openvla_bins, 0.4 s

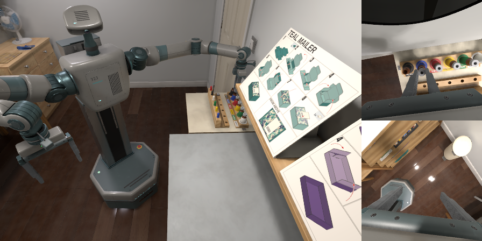R -454 180 734, 0 75 66, -73 46 -51, 128. L 390 -220 1374, 0 75 66, 3 66 -75, 24. Base. Camera 856, 0 -75 -66

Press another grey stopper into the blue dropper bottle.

128 128 128 128 128 128 255 128 129 129 128 128 128 0 128 128 128
